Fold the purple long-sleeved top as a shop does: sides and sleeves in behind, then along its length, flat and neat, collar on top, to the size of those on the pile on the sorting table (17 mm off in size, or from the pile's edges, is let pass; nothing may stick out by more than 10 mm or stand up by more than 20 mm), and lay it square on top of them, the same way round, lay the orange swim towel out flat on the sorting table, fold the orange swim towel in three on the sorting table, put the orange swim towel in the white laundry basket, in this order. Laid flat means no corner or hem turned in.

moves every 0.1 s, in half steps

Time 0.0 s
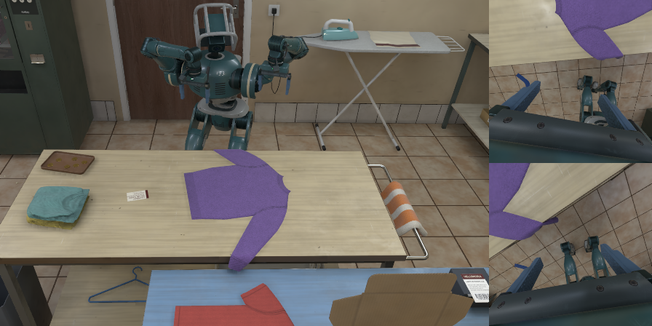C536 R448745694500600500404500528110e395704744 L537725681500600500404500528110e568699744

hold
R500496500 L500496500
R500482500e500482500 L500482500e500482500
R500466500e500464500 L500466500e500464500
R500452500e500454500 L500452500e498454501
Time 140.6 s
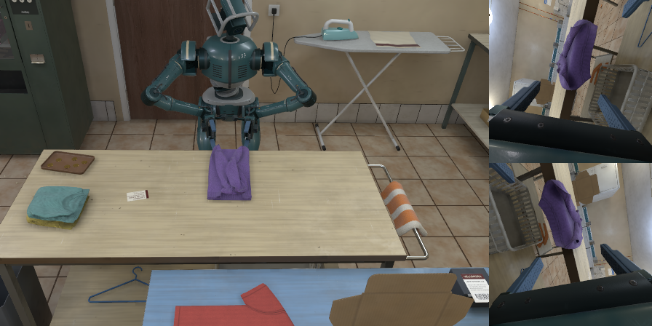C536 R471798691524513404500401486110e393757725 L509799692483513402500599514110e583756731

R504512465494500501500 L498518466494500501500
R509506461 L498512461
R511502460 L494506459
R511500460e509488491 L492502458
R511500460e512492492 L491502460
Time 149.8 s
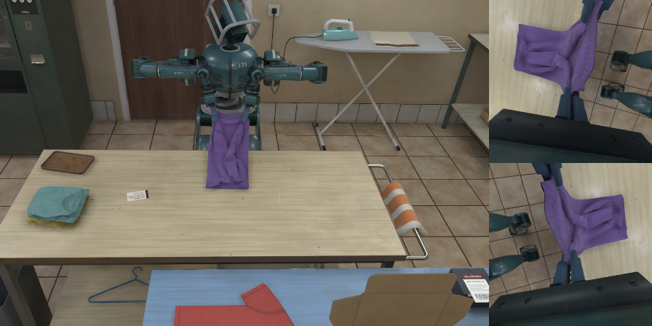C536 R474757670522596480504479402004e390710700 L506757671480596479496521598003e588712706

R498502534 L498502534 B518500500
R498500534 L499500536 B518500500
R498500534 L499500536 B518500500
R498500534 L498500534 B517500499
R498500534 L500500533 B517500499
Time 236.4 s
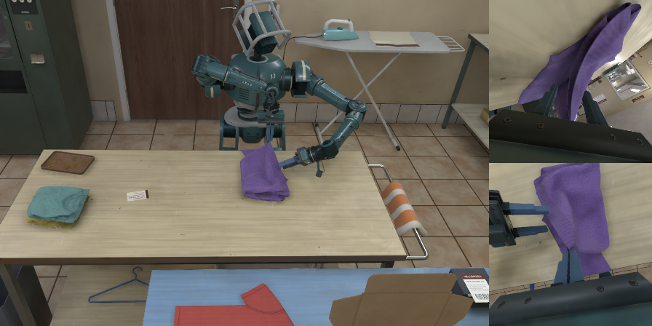C536 R534764644501598479400500496002e462691668 L546784624412548505461436434048e634747684

L463508501
L461506500
L462506499
L470504501
L478502501
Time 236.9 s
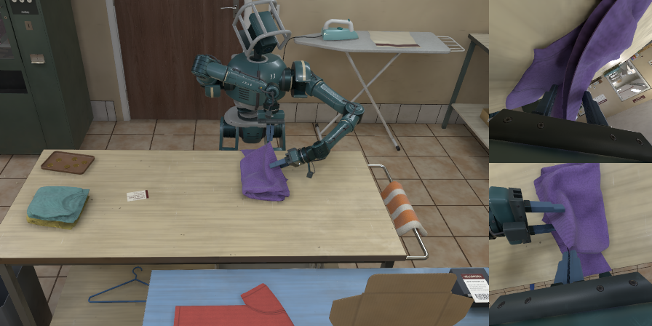C536 R534764644501598479400500496002e462691668 L537786624412548505461436434048e630748681

L487502501
hold
hold
hold
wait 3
L501496493497500499493
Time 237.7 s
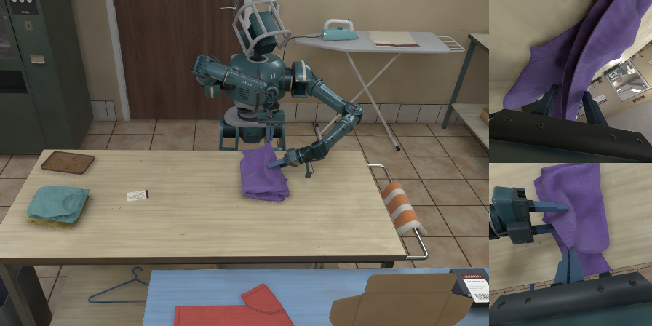C536 R534764644501598479400500496002e462691668 L536786624412548505461436434047e629749680

L501494487493502499500
L502492479488504499497
L502492475486504498500
L503492472484506498500
L501492473484506498500e488492488
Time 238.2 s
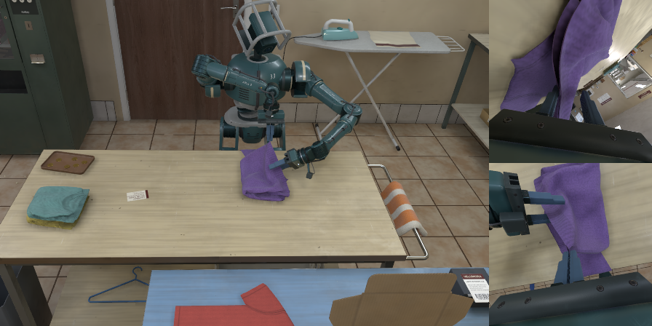C536 R534764644501598479400500496002e462691668 L537784619413550503458430442040e627748678

L503492472484504498500
L502490471484504498500
L502492471484506498500
L502494471484506498500
L502494471484504498500
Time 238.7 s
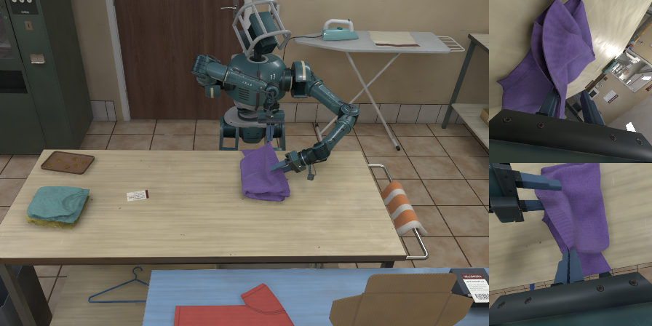C536 R534764644501598479400500496002e462691668 L537782610414551499454422457040e623747675

L502496471484504498500
L503496472484504498500
L503496472484504498500
L504494470484504498500
L502496471486504498500
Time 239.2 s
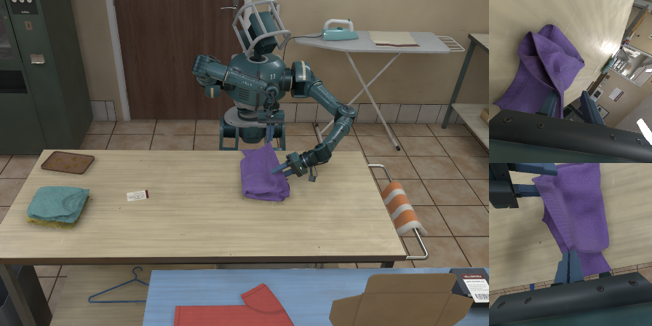C536 R534764644501598479400500496002e462691668 L538781604414552496452418469040e619748672

L502496475488504497500
L501498482490504498500
L502498490
L501500497498500501500
hold
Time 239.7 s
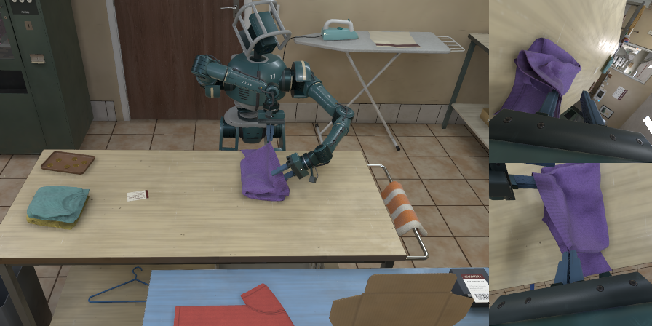C536 R534764644501598479400500496002e462691668 L538780600415552494450417476040e617748671

hold
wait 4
L500500500500500500492
hold
L500500500500500500492
L500500500500500500492
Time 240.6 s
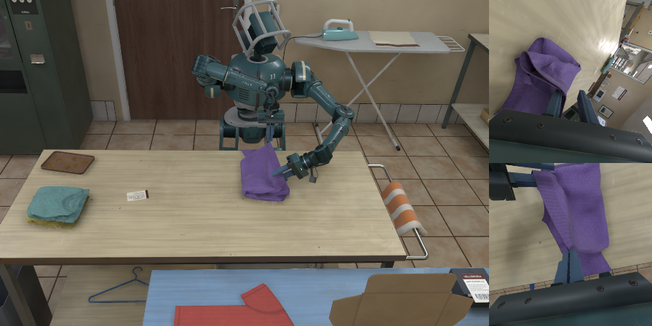C536 R534764644501598479400500496002e462691668 L538780600415552494451417476028e617748671

L500500500500500500492
L500500500500500500492
L500500500500500500492
L500500500500500500493
L500500500500500500495
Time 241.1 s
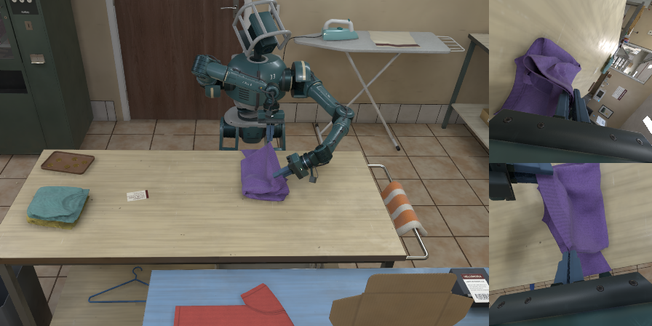C536 R534764644501598479400500496002e462691668 L538780600415552494451417476005e617748671

L500500500500500500497
hold
L500500500500500500497
hold
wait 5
R501502502 L500498500498500495500
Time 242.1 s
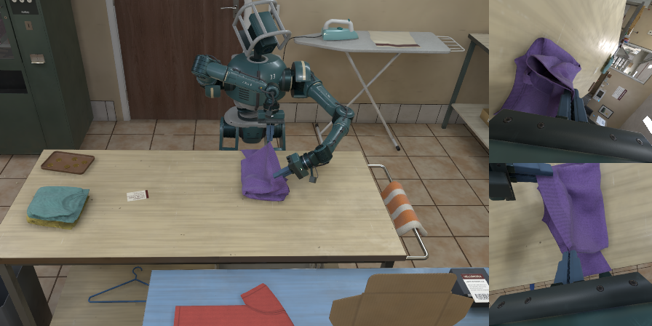C536 R534764644501598479400500496002e462691668 L538780600415552494451417476003e617748671

R503504501 L500498500494500487500
R503506503e505496502 L498494501493500479500e500464496
R505508502 L498494501491500475500
R506508504 L498492501489502472500
R506510504 L497494499489502472500
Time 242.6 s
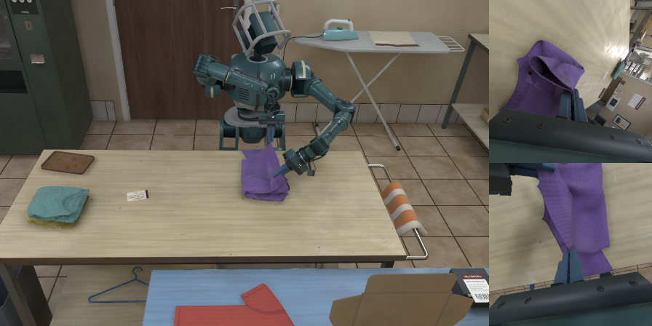C536 R535766644501598479400500496002e464691668 L538779600425566490436425482003e617740670

R506508504 L497492499489502472500
R506508504 L498492501489500472500
R506508504 L498492501489500470500
R506508504 L500490500489500470500
R506508504 L500490500491502471500e480454494
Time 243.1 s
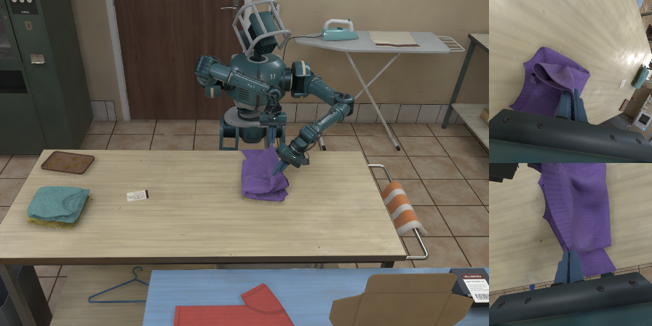C536 R536768645501598479400500496002e466692668 L538777600442580484420441488003e614730668

R506508504 L498490501491502471500
R505510502 L499490498489500472500
R507510501 L500490500489500472500
R508508503 L500490500489502472500
R506508504 L500490500489502472500
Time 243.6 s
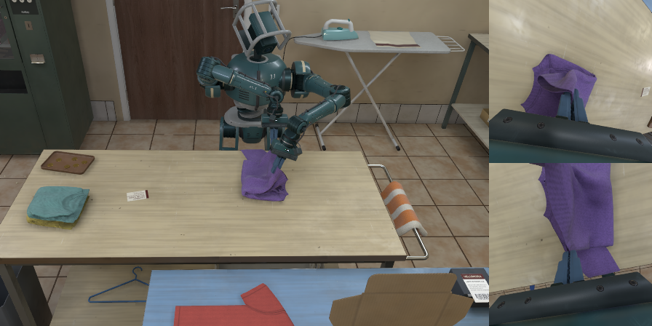C536 R538770646501598479400500496002e468693667 L537774600464590477408462494003e608720667

R503506503 L500490500492500477500
R503506501 L500494500494500483500
R503502501 L500498500
hold
hold
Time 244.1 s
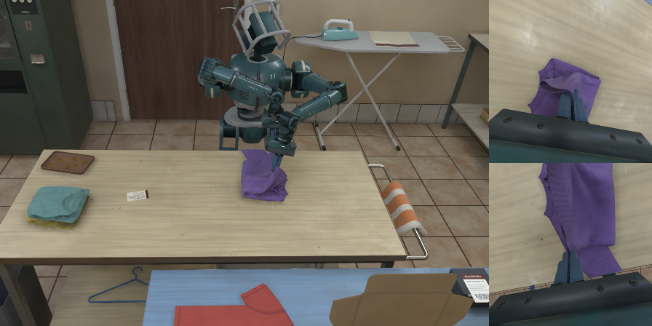C536 R539772647501598479400500496002e469693667 L537773600478593472403476496003e604716666

hold
R500500500
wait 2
B500498500
B500494500
B500489500
B500484500
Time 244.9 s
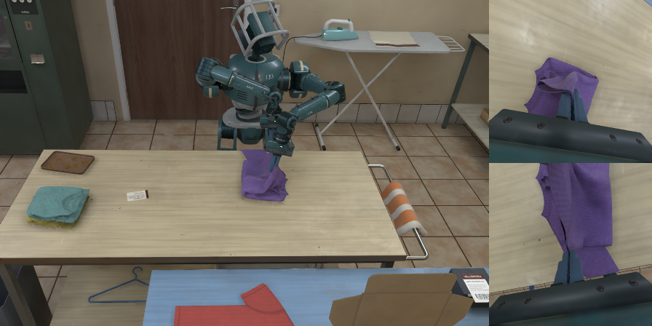C536 R536772646500598479400500496002e466693667 L534773599478593472403476496003e602716666

B500480500
B500477500
B500474500
B500471500
B500467501
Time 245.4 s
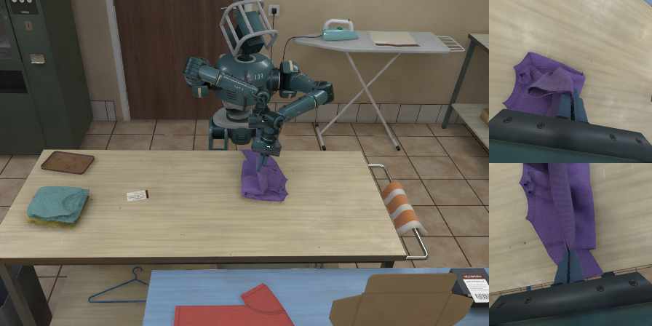C536 R523772646501598479400500496002e454693666 L521773599478593472403476496003e589716666

B500465501
B500463500
B500462500
B500461500
B500461500
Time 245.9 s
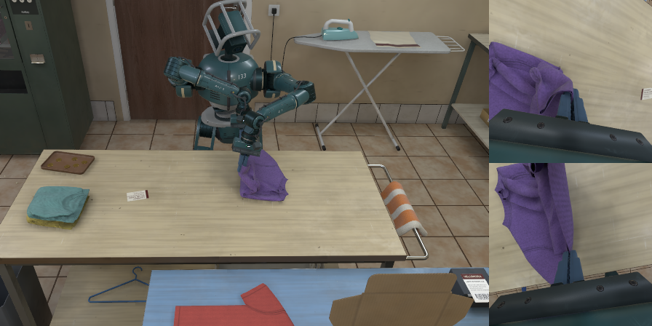C536 R503772645501598479400500496002e434693665 L501773598478593472403476496003e570716665

B500461500
B500462501
B500463501
B500465500
B500467500
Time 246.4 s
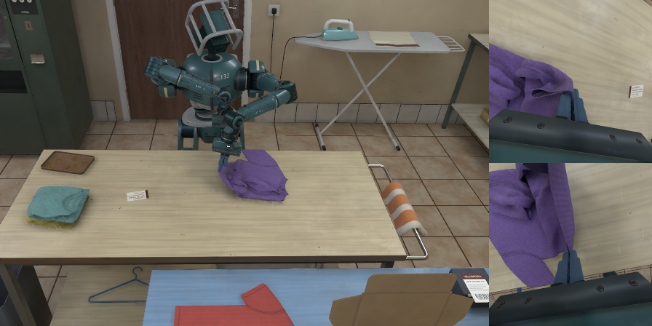C536 R485772644501598479400500496002e415693665 L484773597478593472403476496003e550716664

B500470500
B500473500
B500477500
B500480500
B500484500
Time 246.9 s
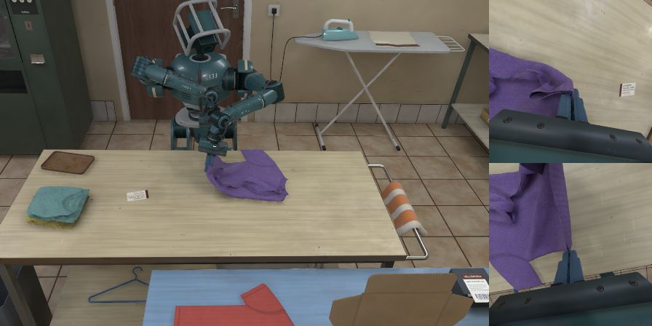C536 R471772644501598479400500496002e401693664 L469773597478593472403476496003e536716664

B500489500
B500493500
hold
hold
hold
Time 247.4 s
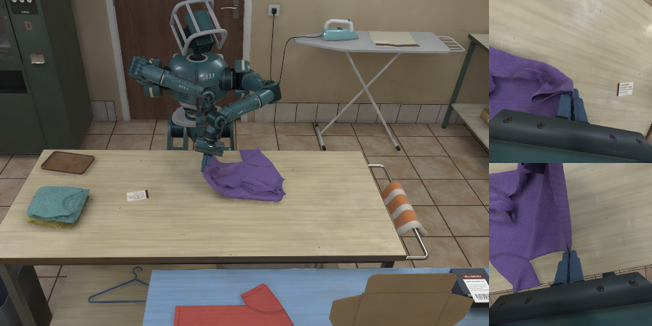C536 R468772644501598479400500496002e398693664 L467773596478593472403476496003e533716664

hold
hold
hold
hold
hold
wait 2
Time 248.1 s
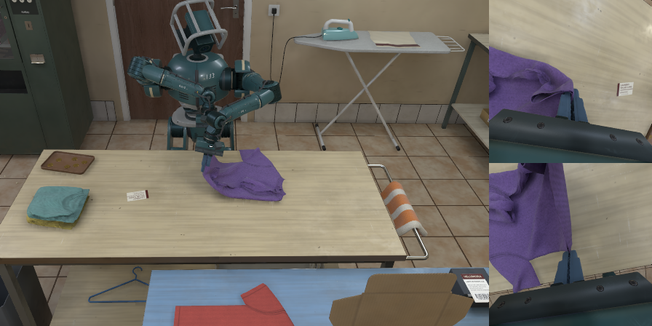C536 R468772644501598479400500496002e398693664 L467773596478593472403476496003e533716664

hold
hold
hold
hold
R494506501 L496504500498500496500
R485512500 L491510500499500492500
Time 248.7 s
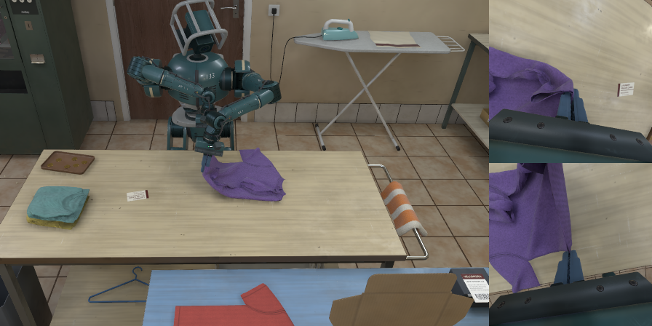C536 R468772644501598479400500496002e397694664 L466773596479594471403477496003e533716663

R477520502 L485516500499500487500
R472524502 L480520500498500486500
R470528501 L478522499498500486500
R470528501 L479524498500500485500
R470528501 L479524498499500483500
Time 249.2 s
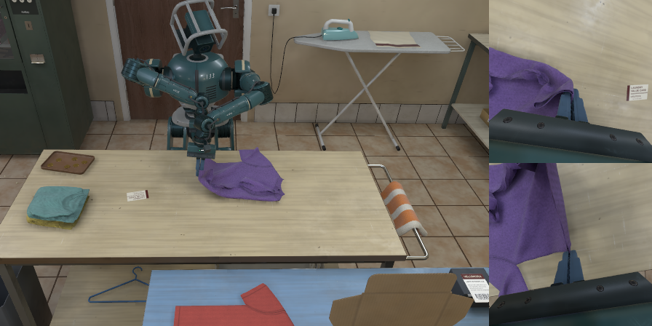C536 R460779644501598479400500496002e392695662 L461779596492595471401490496003e524716661

R470528501 L479524498497500484500
R471530500 L480524500497500484500
R471530500 L482524499497500484500
R472530502e484504498 L482526499498500481500
R472528502e487504499 L481526497498500481500
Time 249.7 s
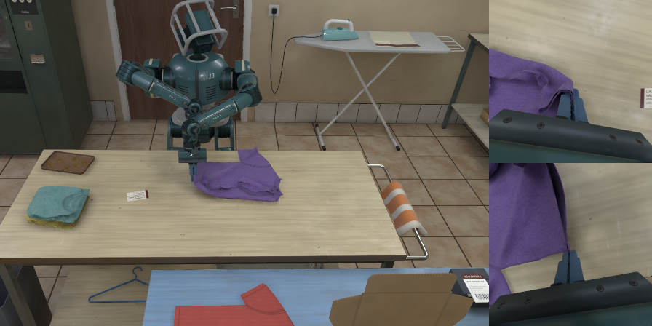C536 R453786644501598479400500496002e387697661 L457785596505595469400504496003e512717659

R471530500e484506498 L480526500499500483500
R471532500 L482524499497500484500
R472532502 L484526498496500482500
R474530501 L484526498498500481500
R480524500 L487522499498500486500
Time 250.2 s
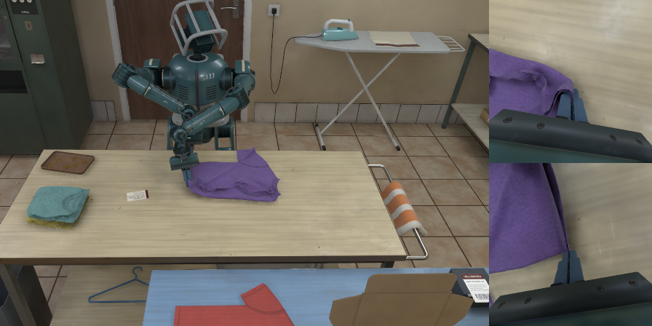C536 R446795644501598479400500496002e383700661 L452792596521592467402521496003e499722658

R485518500 L490514498498502490500
R492510501 L496506500
hold
L500500500
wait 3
R501498497 L501500497
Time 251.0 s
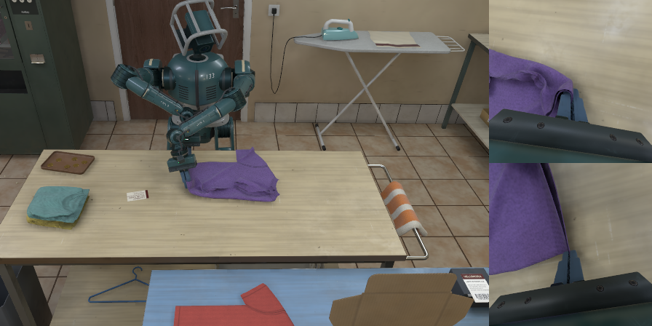C536 R444797645501598479400500496002e381701660 L451794596524591466403524497003e495723658

hold
hold
L500500500
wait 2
R485502500
R471502500
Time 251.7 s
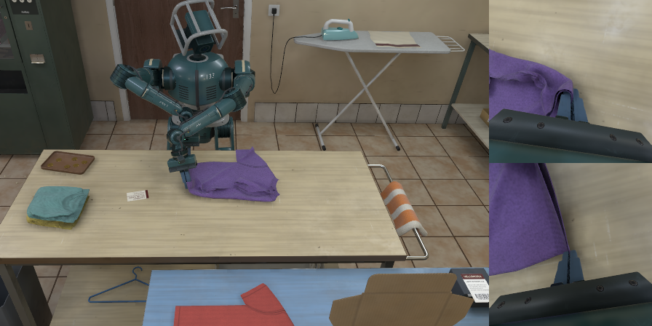C536 R442797644501598479400500496002e381701660 L451794595524591466403524497003e495723658

R477502497
R491500500
L502500499502498499500
hold
hold
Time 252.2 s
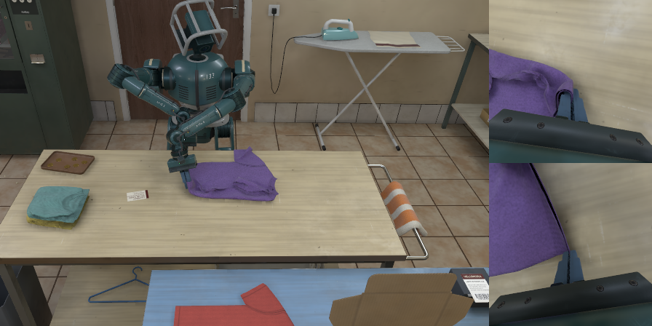C536 R440797644501598479400500496002e378701661 L451794595524591467403524496003e495724658

hold
hold
hold
hold
R500500500500500500512 L500500500500500500513
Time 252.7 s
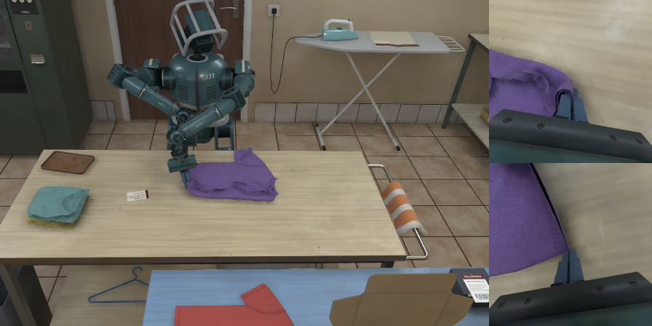C536 R440797644501598479400500496002e378701661 L451794595524591467403524496003e495724658

hold
hold
hold
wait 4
R497500499 L491502500499500503500
R493500499 L480504500499500507500e492498501
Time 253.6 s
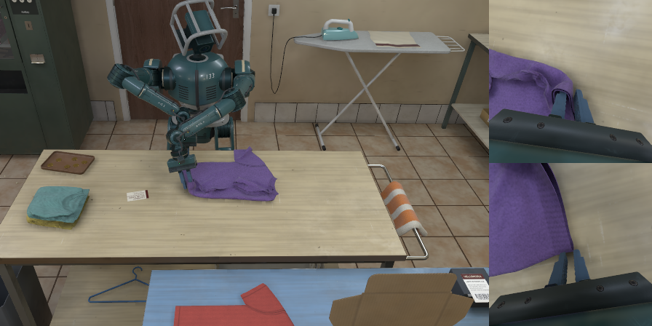C536 R440797644501598479400500496014e378701661 L450794595524591467403523496016e494724658

R487500499 L469504499499500512500
R482500499 L462504498499500513500
R479500498 L458504499500502515500
R479500498 L458502499499502518500
R478500499e482494508 L457500497497500519500
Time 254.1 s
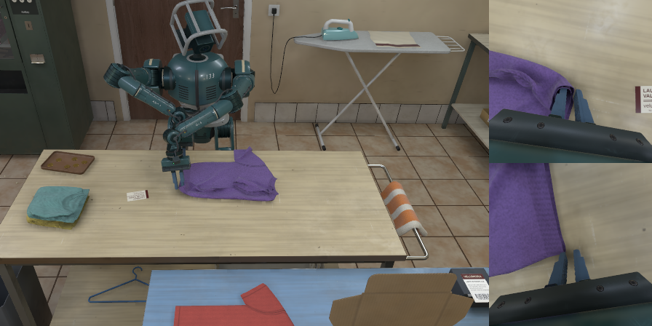C536 R436797644501598479400500496014e373701662 L441795595512593466401511496016e492726659

R478498499e483492510 L460498498499500518500
R480486500 L470490501500500515500
R486476502 L482480504500500509500
R493468503 L492472506
R495464504 L495470509
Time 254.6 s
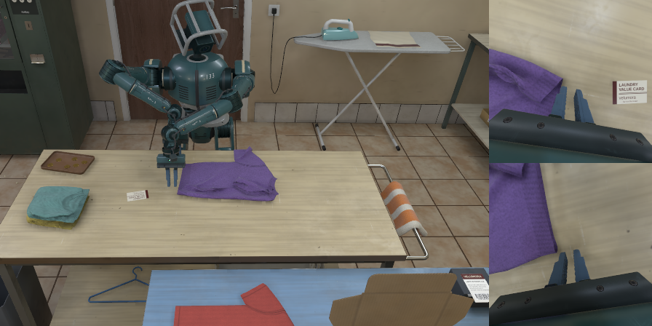C536 R431792644501598479400500496014e368698665 L434791596502594466400501496016e492725659

R498462505 L498468510
R498464505 L500470509e509474505
R499470503 L501474506
R499478503 L500482504
hold
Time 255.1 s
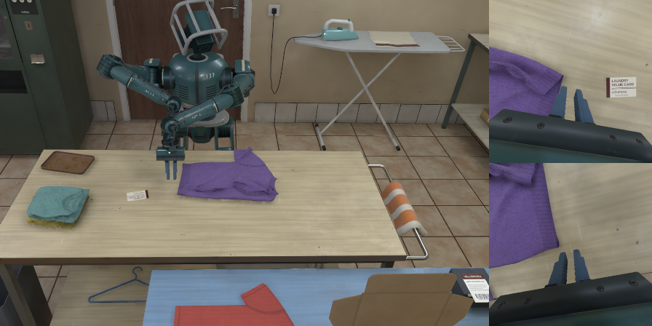C536 R431784645501598479400500496014e366694669 L433784598502594466400501496016e493720659

R500496500
hold
hold
R496494495500494500536 L512492503501506502534
R490486492500486500500 L525484506503512501500
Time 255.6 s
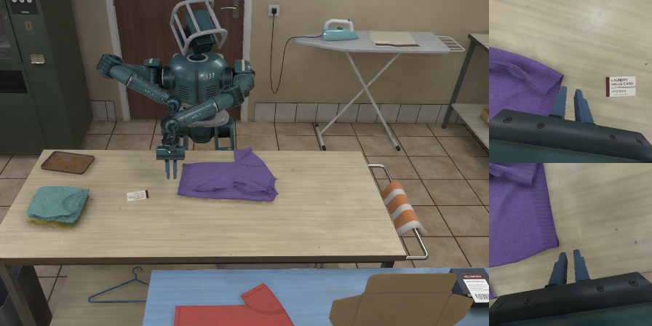C536 R430783645501598479400500494014e365694669 L434783598501594466400500498018e494719659

R484476485500476500500 L539476509502520499500
R480470480500468500500 L545472513504526498500
R479468477500466500500e463504521 L551468512506530499500
R480470476500466500500e467504519 L553470511506530499500e564480506
R482472475500466500500 L553472511506528499500
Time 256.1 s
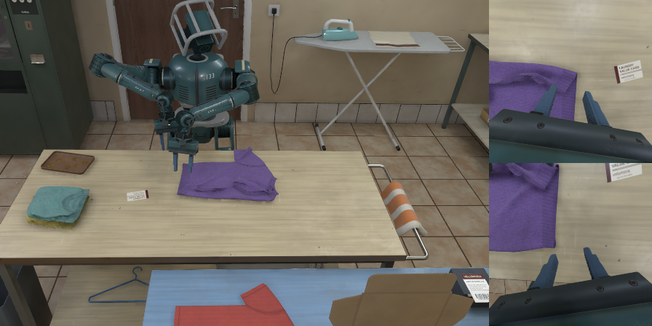C536 R426777640506598480404500471050e355696674 L445777600495595469402500518050e511714660

R482474475500464500500 L552474509504528498500
R484478474501464502500 L552476507504530498500
R488480473501466502500 L552478507505530498500
R489480472501466502500 L552480507505532498500
R489480470500466500500 L552482507505534498500
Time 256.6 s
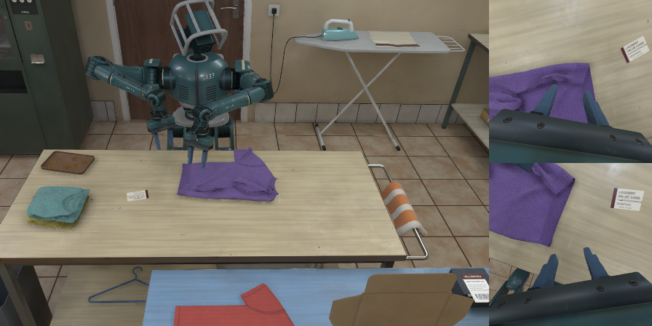C536 R422770633512598484420500440050e350700675 L460770603488596476411500546050e526713662

R489482470500466500500 L552484507503534497500
R488484468501464502500e498506496 L551484506503534497500e540496515
R490484467501464502500 L553484505503534497500
R490484467499466503500 L553484505505534496500
R491484467501466502500 L551486506505534496500
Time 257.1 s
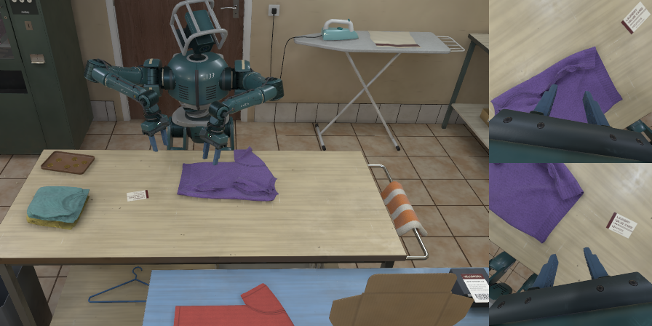C536 R419765625516598489443500418050e349703674 L474765604484597483430501572050e537713666

R492486464501466502500 L551486506503534497500
R494488463500466500500 L551486506503534497500
R494488463500466500500 L551488506503534497500
R493490461501464502500 L551490506503536497500
R495492460499466503500e525504482 L550492504503534497500e518500511
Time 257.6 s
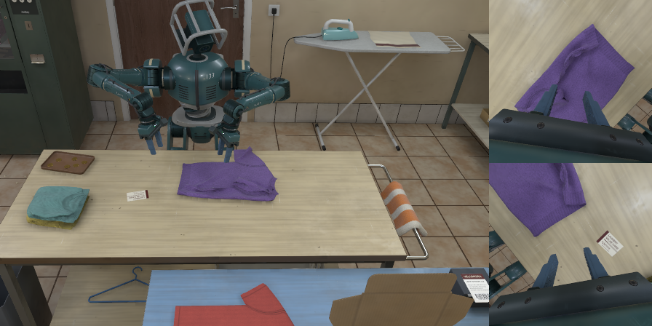C536 R417762615517598495471500404050e353706669 L487762606483598491456501590050e544715669

R497494469498472501500 L541496503503528497500
R498496477500480500500 L529496502504520498500
L514498502502510499500
hold
R500500500
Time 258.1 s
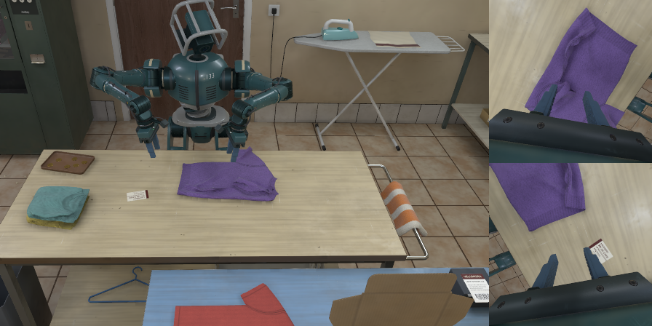C536 R416761610517598498486500401050e356707667 L494761606483598495470500596050e546715670

hold
hold
B500504500
B500510500
B500517500
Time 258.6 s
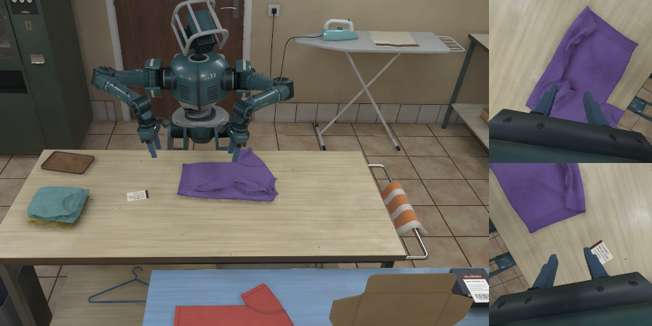C536 R418761610518598498486500401050e358707667 L496761607483598495470500595050e548715670

B500524499
B500529499
B500532499
B501534500
B501535499
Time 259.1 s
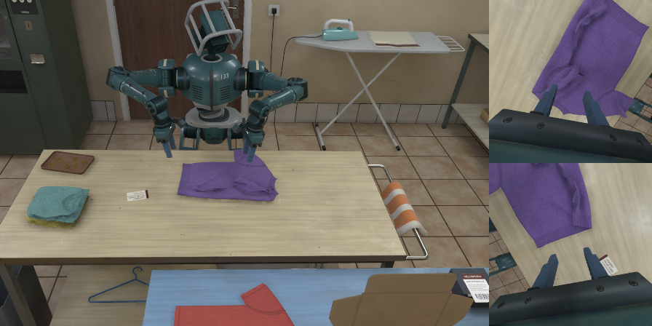C536 R434761610518598498486500401050e373707667 L512761607483598495470500596050e562715670

B500534499
B500530499
B500526500
R497500499500498500500 B500521500
B500514500
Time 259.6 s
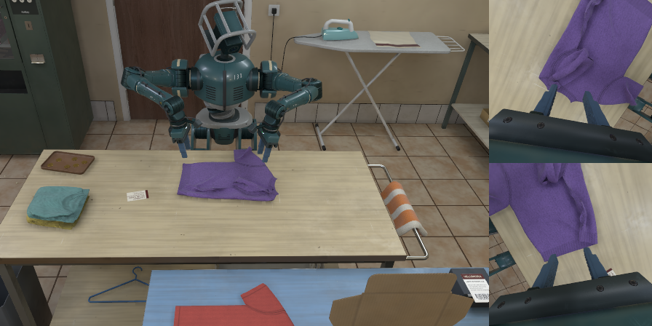C536 R447761611517598498486500401050e388707668 L525761607483598495471500596050e578715671

R500500500500500500500 B500507500
hold
hold
hold
hold
R506512493500496500492 L505510496500504500500
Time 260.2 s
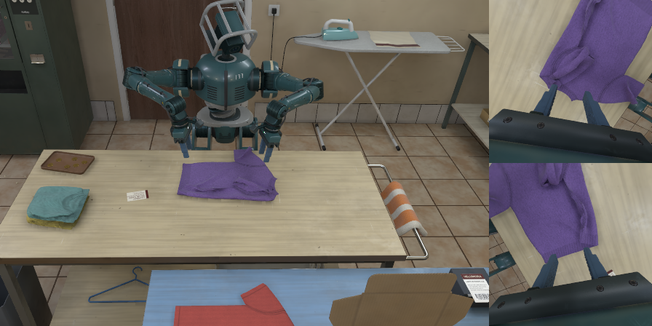C536 R449761611517598498486500401050e390707668 L527761607483598495471500596050e579715671

R510524484500492500500 L509524491500508500500
R517540475500488500492 L516540486500512500500
R521550469500484500500 L519550485500516500500
R525556467500482500500 L523552483500518500500
R526556466500482500500 L522552481500518500500
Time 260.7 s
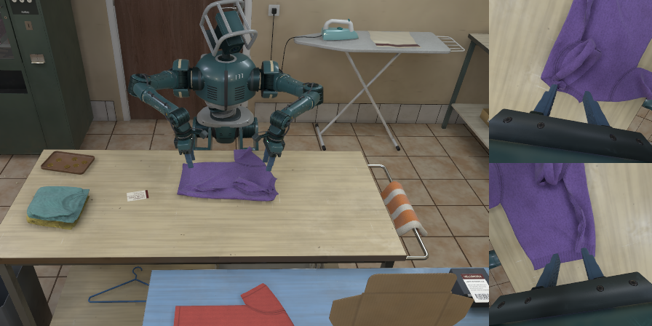C536 R454772605517598500498500400041e396713662 L531771604483598497482500598050e580721669

R525556467500482500500e545532473 L522552481500518500500
R522556466499482498500e543528478 L520552482500516500500
R518546472497486499500e536528482 L516542486499514498500
R515532480498490501500 L511530491499510498500
R508516490 L506516495
